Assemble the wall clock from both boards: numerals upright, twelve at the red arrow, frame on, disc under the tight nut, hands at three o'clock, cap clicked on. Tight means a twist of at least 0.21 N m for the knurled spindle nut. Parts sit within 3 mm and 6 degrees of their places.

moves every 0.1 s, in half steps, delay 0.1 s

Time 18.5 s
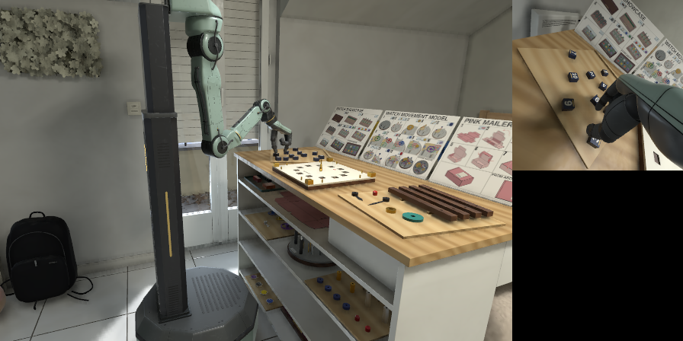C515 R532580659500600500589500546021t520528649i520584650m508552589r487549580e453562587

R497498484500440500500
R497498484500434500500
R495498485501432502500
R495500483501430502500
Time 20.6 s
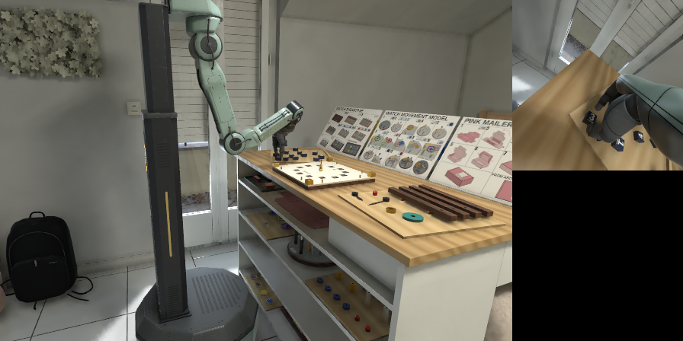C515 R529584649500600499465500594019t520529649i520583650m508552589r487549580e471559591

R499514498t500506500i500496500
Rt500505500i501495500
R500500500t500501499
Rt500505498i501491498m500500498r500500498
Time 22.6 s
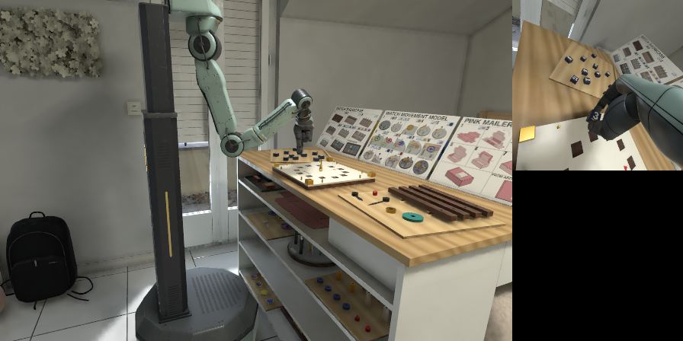C515 R554567602500600503541497591009t519536649i521575650m508553576r486551568e476558577

R560494391494552500500
R558498391496552499500
R558500391497550499500
R559500389497550499500
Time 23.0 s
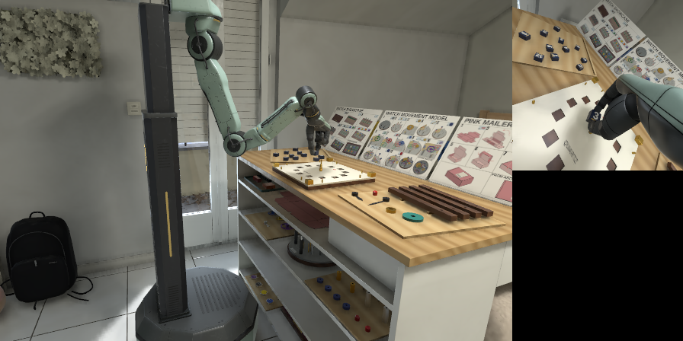C515 R567566578500600501572500569009t519536649i521575650m508553576r486551568e481556571

R558506393497550499500
R549526411497542499500
R535544432497532499500t503513496i502489497m500501499r500501499
R522550457497520499500
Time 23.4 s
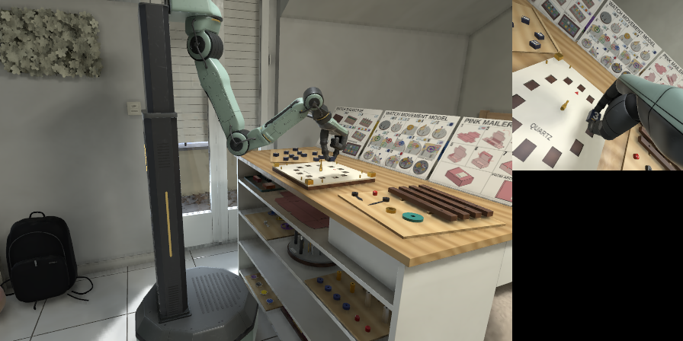C515 R578569557499600501591500542009t519536649i521575650m508553576r486551568e484555566

R512548477497512499500
R504534492
R500516500
R500506500
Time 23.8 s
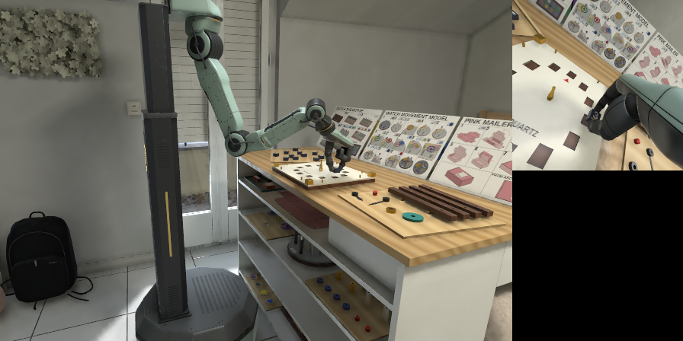C515 R580578553500600501594500535010t521536648i521576650m508554575r486552567e481556567

R500504500
hold
hold
hold
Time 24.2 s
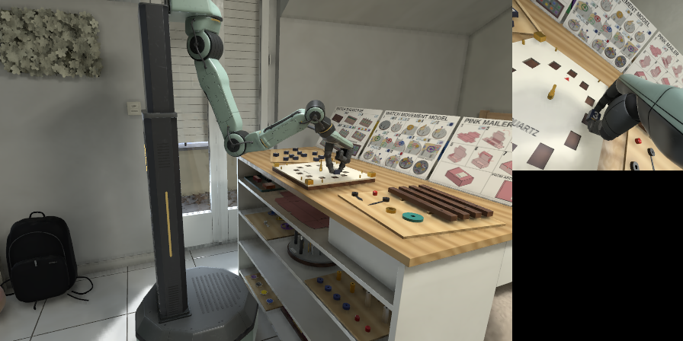C515 R581578553500600500594500535010t521536648i521576650m508554575r486552567e481556567

R497512503493496485500t500512497
R491520505488494475500
R489518506490496482500
R496510501
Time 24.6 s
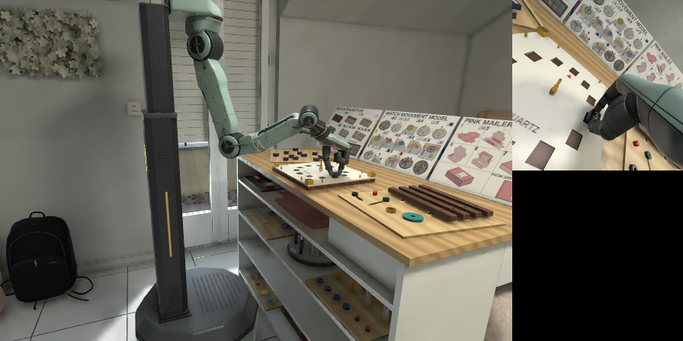C515 R580581553512599494592491538010t520536648i521576650m508554575r486552567e473559571

R500508500501500502500
R500504500504500507500t501509498i501491498
R502504499506500513500t500503499i500497499
R504506499507500515500t500499500i500500499
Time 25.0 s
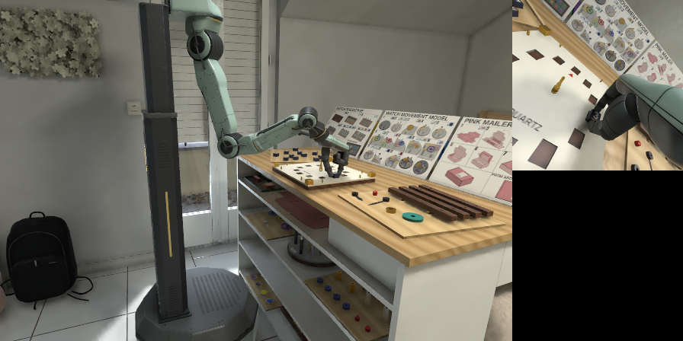C515 R580582553507600496593495538010t520536648i521577650m508554575r486552567e475558570

R504506499504500511500i500500499
R502504499502500506500t500499500
R500502500t500499500i500501500
Rt500497500i500503500
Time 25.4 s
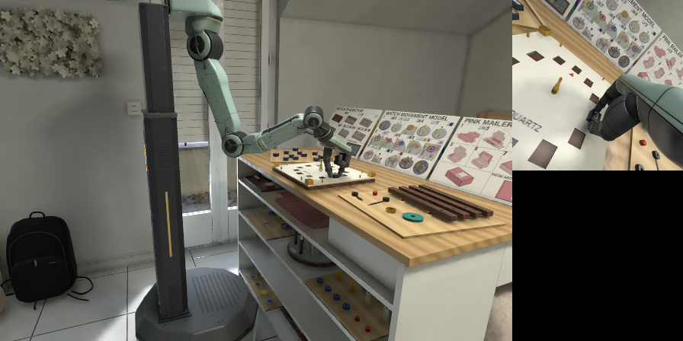C515 R580583553502600499593499538012t519535648i521578650m508554575r486552567e479557568

Rt500492500i499507500m500499504r500499504
Rt500491501m500498508r500497507
R500498500t500492501m500498509r500497508
R500482500501500502500t501494501i500501501m500500507r500499507
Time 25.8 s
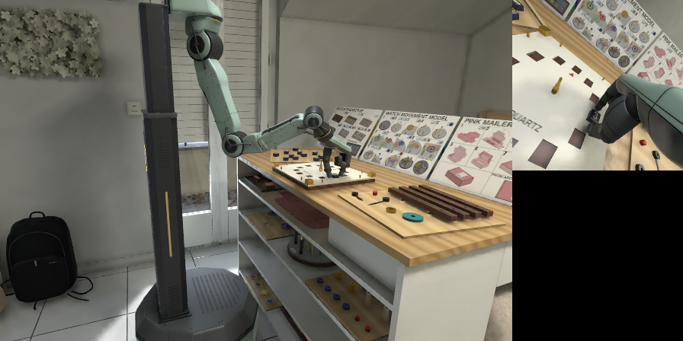C515 R580583553502600499593499538022t519527649i520585650m508552583r487549574e479557568

R501460502i500499500m500500503r500500505
R499438517503494501500t500502500i500499500m500500503r500500503
R495430537503484501500
R492444568501474502500t500503500m499500503r500500501
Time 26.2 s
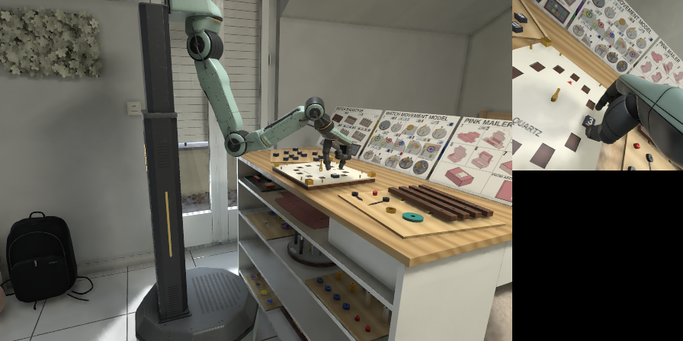C515 R580571557501600500591499543023t520526649i520584650m508552587r487549579e483555567

R489468592501464502500t500502500m499501502
R488486609501458502500
R488496615500454500500
R487500617500452500500
